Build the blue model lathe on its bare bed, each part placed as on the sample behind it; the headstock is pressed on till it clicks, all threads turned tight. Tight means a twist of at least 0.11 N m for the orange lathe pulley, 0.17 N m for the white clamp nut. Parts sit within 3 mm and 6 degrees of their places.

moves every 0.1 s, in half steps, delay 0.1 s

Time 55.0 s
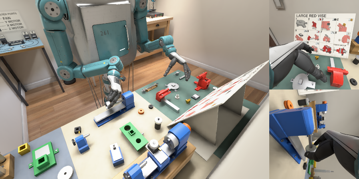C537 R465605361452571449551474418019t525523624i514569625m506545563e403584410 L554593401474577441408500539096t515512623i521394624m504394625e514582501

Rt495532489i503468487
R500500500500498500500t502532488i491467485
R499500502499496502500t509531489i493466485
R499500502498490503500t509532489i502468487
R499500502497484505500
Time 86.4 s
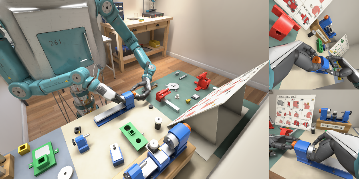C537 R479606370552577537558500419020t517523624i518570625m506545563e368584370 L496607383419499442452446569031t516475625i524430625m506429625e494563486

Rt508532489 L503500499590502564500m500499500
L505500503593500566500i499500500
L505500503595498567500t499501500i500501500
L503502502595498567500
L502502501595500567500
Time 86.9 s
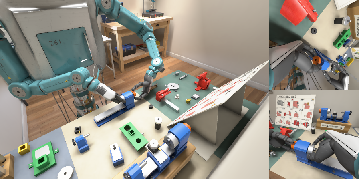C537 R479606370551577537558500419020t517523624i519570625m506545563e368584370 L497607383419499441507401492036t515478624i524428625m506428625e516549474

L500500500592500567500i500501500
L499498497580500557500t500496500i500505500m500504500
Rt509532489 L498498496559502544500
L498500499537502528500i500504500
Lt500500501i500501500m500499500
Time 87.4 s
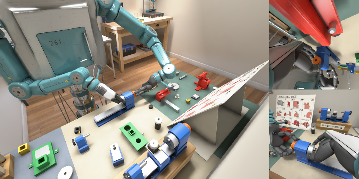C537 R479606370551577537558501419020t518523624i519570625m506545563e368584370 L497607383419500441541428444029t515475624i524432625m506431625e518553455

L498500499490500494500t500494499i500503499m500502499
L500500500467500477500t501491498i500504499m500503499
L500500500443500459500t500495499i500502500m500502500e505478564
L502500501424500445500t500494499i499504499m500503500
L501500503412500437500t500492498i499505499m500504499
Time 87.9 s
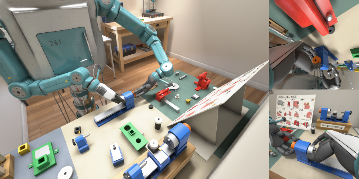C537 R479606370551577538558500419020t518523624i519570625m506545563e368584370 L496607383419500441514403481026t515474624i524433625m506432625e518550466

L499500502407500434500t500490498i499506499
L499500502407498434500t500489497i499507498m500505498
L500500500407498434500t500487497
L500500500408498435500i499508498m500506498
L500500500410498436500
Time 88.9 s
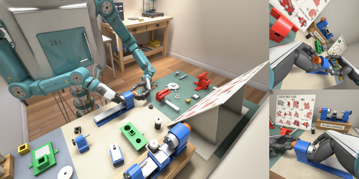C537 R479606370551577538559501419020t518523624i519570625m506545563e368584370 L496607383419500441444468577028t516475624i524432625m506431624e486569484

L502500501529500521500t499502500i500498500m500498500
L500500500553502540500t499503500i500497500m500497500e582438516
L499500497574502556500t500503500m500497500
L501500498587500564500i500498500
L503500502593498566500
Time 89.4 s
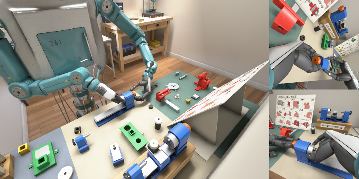C537 R479606370551577538558501419020t518523624i519570625m506545563e368584370 L496607383418499442467419549034t515478624i524429625m506428625e507553483

L504500505593498566500t500501500i500499500m500499501
L505502503593500566500t500501500
L503502499594500568500
L501502498594500568500
Rt509532489 L498500499581502558500t500495500i500505500m500505500
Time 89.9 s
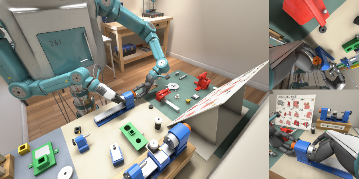C537 R479606370551577537558501419020t518523624i519570625m506545563e368584370 L497608383420499440524408469036t515478624i524428625m506427625e518550465

L497498498563502547500
L497498498537502531500m500505500
L498500499518500513500t500497500i500501500m500502500
Lt501492498i499503499m500503498
Lt502486496i499507498m500506497
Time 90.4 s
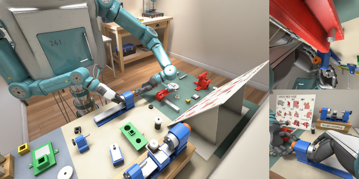C537 R479606370551577538559501419020t519523624i519570625m506545563e368584370 L497607383420500441542430443026t515473624i524432625m506433625e518553454

Lt502486496
Lt502486496i499508498m500507498
hold
L500502500495500497500
L500500500480500487500m500506498
L500500500459500472500
L500500500435500452500e502476572
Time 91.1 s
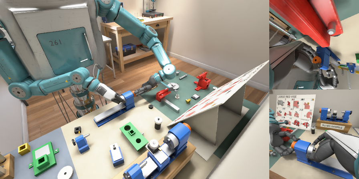C537 R479606370551577538559501419020t519523624i519570625m506545563e368584370 L496607383419499441535418454024t515473624i524433625m506434624e518552459

L500500500418500439500
L500500500408500435500
L500500500408500435500
L498500499410498436500
L498500499410498436500
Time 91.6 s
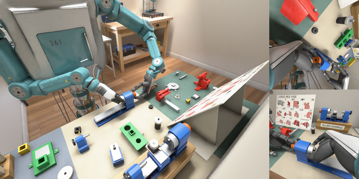C537 R479606370551577538559501419020t519523624i519570625m506545563e368584370 L496607383419499442481406528024t516473624i524433625m506434624e513549480

L499500497412498437500
L499500497413498439500t500489498i499506499m500504499
L500502500427498447500t500496499i500502499m500502499
L500502500443498462500t501500500i500499500m500499500
L500500500466498479500t500501500i500499500m500499500
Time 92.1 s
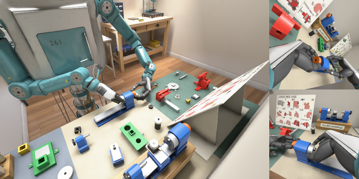C537 R479606370551577538559500419020t520523624i519570625m506545563e368584370 L496607383419500442446462575026t516474624i524432625m506433625e489567485

L500500500t500499500
L500500500512500510500t499500500
L500500500535502527500t500503500i500497500m500497500e557458515
L499500497561502546500i500496500
L499500497580502560500i500497500m500497500
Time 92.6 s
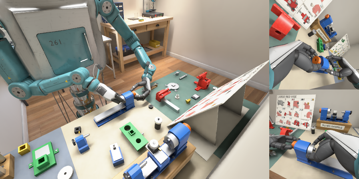C537 R479606370551577538559501419020t520523624i519570625m506545563e368584370 L496607383418499442453443567032t516476624i524429625m506430625e497561486

L502500501589500565500i500499500
L505500503593498566500t499501500
L505500503595498567500t499502500m500499500
Rt506531489 L503502502595500567500
L503502499593500566500
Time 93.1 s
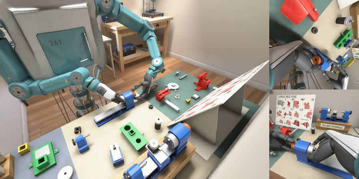C537 R479606370551577538559501419020t520523624i519570625m506545563e368584370 L496607383419499441504400497036t515478624i524428625m506428625e517548473

L501500498591502566500t500498500i500501500m500501500
L499500497575502557500t500496500i500504500m500504500
L497500498556502542500
L498500499532500525500t500496500i500504500m500504500
L498500499511500509500i500501500m500501500
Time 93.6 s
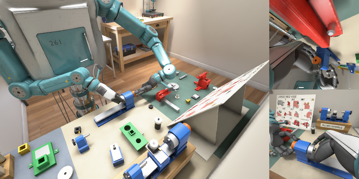C537 R479606370551577538559501419020t519523624i518570625m506545563e368584370 L497607383419500441542429444028t515475624i524432625m506431625e519553455

L500500500485500490500t500492498i499503499m500503499
L500500500465500473500t501487497i499505499m500505498
L499500502441500456500t501487497i499506499m500506498e504476569
L499500502420500443500t501487497i499507499m500507498
L501500503408500435500
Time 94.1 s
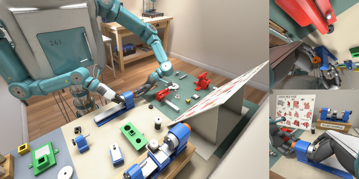C537 R479606370551577538559501419020t519523624i518570625m506545563e368584370 L496607383419499441518405476025t516473624i523433625m506433624e519549467

L499500502408500433500t500486496
L499500502409500434500
L500500500410500436500
L498500499410498436500t500488497
L500502500412498437500t500489497i500506498m500505498
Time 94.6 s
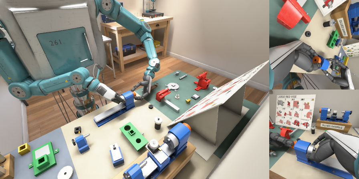C537 R479606370551577538559501419020t519523624i518570625m506545563e368584370 L496607383418500442463424553024t516472624i523433625m506433625e507554484

L501502503424498445500t500495499i500502499m500502499
L501502503439498457500t501500500i500499500m500499500
L502502501462498474500t500501500i499499500
hold
L500500500509500508500i500499500m500499500
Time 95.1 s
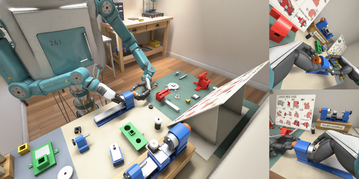C537 R479606370551577538559501419020t519523624i518570625m506545563e368584370 L496607383419500442444469577028t516474624i523431625m506432625e488568484

L500500500530500524500t500502500i500497500m500497500e548464514
L501500498553500540500t500503500i500496500m500496500
L501500498572500555500t500503500m500498500
L500500500586500563500m500499500
L503500502592500565500t499502500
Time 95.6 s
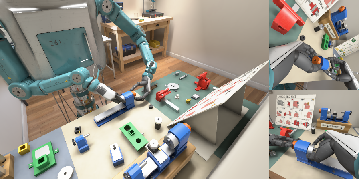C537 R479606370551577538558501419020t519523624i518570625m506545563e368584370 L496607382419498442467419549034t516477624i523427625m506428625e508552483

L505500503593500566500
L505502503595500567500i501500500
L502502501594500568500
L501500498592500567500
L499500497581502558500t500496500i500504500m501504500
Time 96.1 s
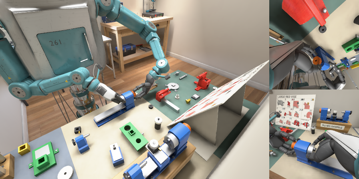C537 R479606370551577538558501419020t519523624i518570625m506545563e368584370 L497607383420499441523408470036t515478624i524427625m506428625e519549465

L499498497563502547500
L497498498539500529500i500505500m500504500
L498500499518500513500t500501500i499500500m499500500
Lt500495499i499502499m500502499
Lt501489498i499505499m500505499
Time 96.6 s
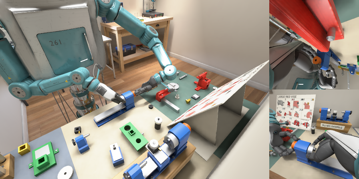C537 R479606370551577538558501419020t519523624i518570625m506545563e368584370 L497607383419500441542430443029t515475624i523431625m506431625e519552454

Lt501486497i500506499m500507498
Li500506499
Lt501487497i499507499m500508498
L500500500495500497500
L498500499480500487500t501486497
L498500499459500472500
L498500499435500452500t500487497m499506498e502474572
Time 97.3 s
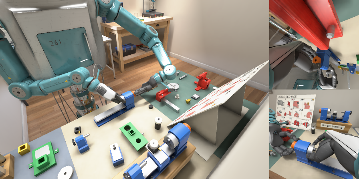C537 R479606370551577538559501419020t519523624i518570625m506545563e368584370 L496607383419499441537422450025t516473624i523433625m507433625e519551459

L497500501418500439500t500489497i500505498m500505498
Rt505531489i501469488 L497500501409500434500t500492498i500503499m500504499
L497500501407500434500t500493498m500503499
Ri504470489 L498498499407500434500t500491498m500504499
L497498498408500435500t500488497i499505499m500506498
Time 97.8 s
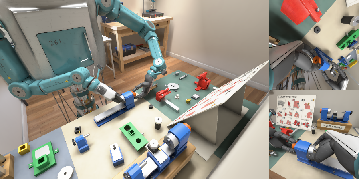C537 R479606371551577538559500419020t518523624i514570625m506545563e368584370 L496607383419499442487403520026t516473624i524433625m506433625e514548479

L497500498410498436500t500487497i499507499m500507498
L498502499413498439500t500489497i500505499m500506498
L499502502427496447500t500496499i500502499m500502499
L499502502443496459500t500501500i500499500m500499500
L499502502465498476500t500501500i500498500m500498500
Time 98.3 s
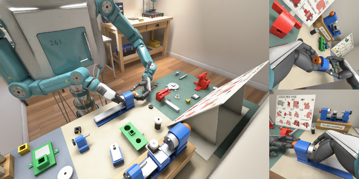C537 R479606370551577538558501419020t519523624i518570625m506545563e368584370 L496607383419500442447458574026t515474624i524433625m507433625e490566485

L500502500488500493500i500499500m500499500
L500500500514500511500i500499500m500499500e525482509
L500500500536500525500t500503500i500497500m500497500
L499498497558502543500t500503500
L499498497575502557500m500497500
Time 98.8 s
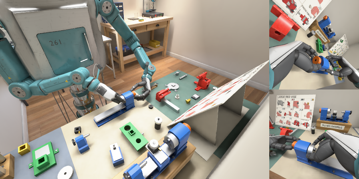C537 R479606370551577537558501419020t519523624i518570625m506545563e368584370 L496607383419500442450450570032t515476624i524430625m507429625e498560486

L502500501586500563500i500499500
L505502503588498563500t500501500i500499500
L505502503590500564500
L503502502593500566500
L502500501595500567500
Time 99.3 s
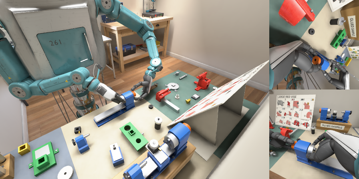C537 R479606370551577537558501419020t519523624i518570625m506545563e368584370 L496607383419498441495401509036t515478624i524428625m507427625e518547473

L501500498593500566500i500501500m500501500
L499500497580502557500t500496500i500504500m500505500
L498498496559502544500
L497498498536500530500i500504500m500504500
Rt504531490i502469488 Lt500499500i500501500m500501500
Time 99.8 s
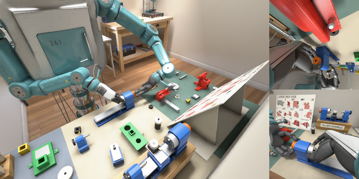C537 R479606370551577538558501419020t519523624i518570625m506545563e368584370 L496607383419500441540426445029t515475624i524431625m507431625e519552455

L500500500490500494500t500494499i499503499m500503499
L500500500469500478500t501488497i499505499m500505498e506484535
Rt502533489i491470487 L502500501443500459500t501486497i499507499m500507498
L502502501422500444500i499508499m500507498
Rt503534488 L502500501411500435500t501487497i499508498m499508498
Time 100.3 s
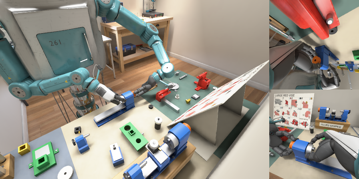C537 R479606370552577537557501418019t519522625i525567625m506545563e368584371 L496607383419499441520406474025t516473624i523433625m507433625e519548466

L499500502409500434500
Ri496471488 L499500502408500435500t500487497i500506498m500505498
L499500502410500436500t500488497
L500500500412498437500t499489498i499505499
Rt506533488i495470487 L500500500412498437500t499489497i499505499m500505499
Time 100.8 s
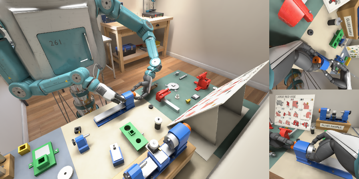C537 R479606370552577537557501418019t520522624i526567625m506545563e368584370 L496607383418500443470416544025t516473624i524433625m506433625e509552483

L502502501420498443500t500494499i500502500m500502500
L501504503436498455500t501500500i501500500m500501500
Rt508532489i502472490 L501504503457498471500t501501500i500499500m500500499
L502502501480498487500t500502500i500499500m500499500
L500500500502500504500t499499500i499501500m500500499e510492504
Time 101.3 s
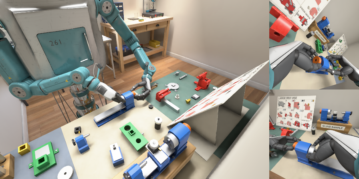C537 R480605370552577538559500419019t519523624i515569625m506545563e368584370 L496607383419500442445468577028t517475624i525432625m506433625e489568484

L500500500526500519500t499500500i500500499m500499500
L501500498550502536500t500503500i500497500m500496500
Rt507531489i505472490 L498500499571502552500i500496499
L500498500582500561500i500497500m500498500
L503500502588498563500t500501500m500499500
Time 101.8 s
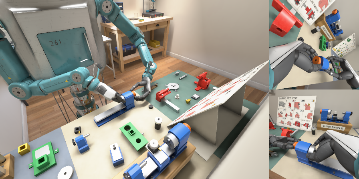C537 R479605370552577538559500419019t520523624i516569625m506545563e368584370 L496607383418499442465422551034t516478624i524428625m506429625e509552483

Rt505531490i504471489 L503500502590498564500t499501500
L504502500592500565500m500499500
L503502499592500567500
L501502498594500568500
L498500499587502561500t500495500i499503500m500504500
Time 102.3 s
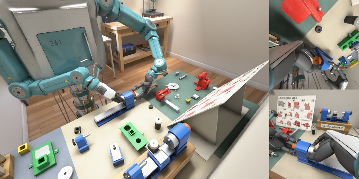C537 R479605370552577538559500419019t520523624i517569625m506545563e368584370 L496608383420499440520405474036t515479624i524428625m506428625e520548466

L499498497568502550500i499504500
Rt503530489i502470488 L499498497546502536500i500504500m500504500
L498500499523500519500t500499499i500499500m500499500
Lt500495499i500501500m500501500
Ri505471489 L498500499502500501500t501489497i499503499m500504498
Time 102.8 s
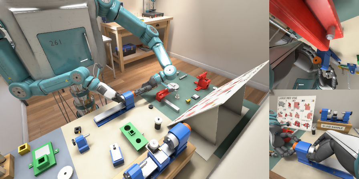C537 R480605371552577538559500419019t519523624i514569625m506545563e368584370 L496607383419500441542429443029t515475624i524431625m506431625e519551454

Lt501485497i499506499m500506498
hold
Lt501486497i500506499m500506499
L500502500498500499500
Rt503530490 L500502500485500490500
L498502499465500476500i499505499e506484539
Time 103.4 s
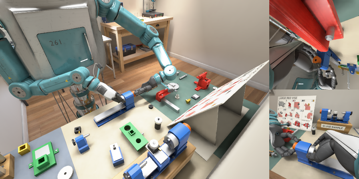C537 R480605371552577538559500419019t519523624i514569625m506545563e368584370 L496607383419499441541427445025t515472624i524433625m506433625e520551455

L498502499442500457500t501488497i499504499m500504499
L498502499423500442500t501490497
L497500501411500435500i499503499m500503499
L498500499407500434500t501491498
L498500499407500434500t501488497i500504499m500504499
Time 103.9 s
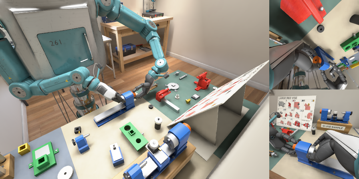C537 R480605371552577538559500419019t518523624i514569625m506545563e368584370 L496607383419499442496400507025t516473624i523432625m506433625e518546474

Rt502530490 L498500499408498435500t500486496i500506499m500505498
L497500498411498435500t500485496m500506498
L499500497411498435500t500486497
L501500498422498444500t500494498i499503499m500503499
L500502500438496456500t501500500i500499500m500500501
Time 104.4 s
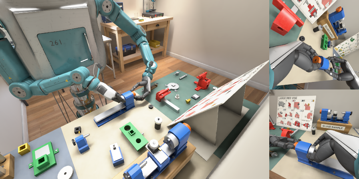C537 R480605371552577538559500419019t518523624i514569625m506545563e368584370 L496607383418500442451449570025t515472624i524432625m506433625e498561486

L500502500459498472500t501501500m500499500
L500500500480498487500t501499500m500500499
Rt501530490i505470488 L501500498504500505500t499500500i500499500m500499500
L501500498529500521500t500501500i500498500m500498500e546464510
L499498497552502537500t500503500i500497500m500496500
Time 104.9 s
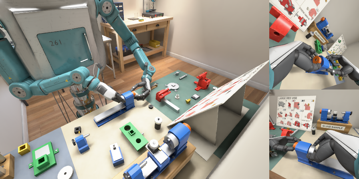C537 R480605371552576538559500419019t518523624i514569625m506545563e368584370 L496607383419500442447459574029t516474624i524430625m506431625e493565485

L499498497571500552500t500503500i500499500m500497500
L501500498584500562500t500503500i500499500
L503502502587498564500
L505502503590498564500i500499500
L503502502593500566500t499501500m500499500
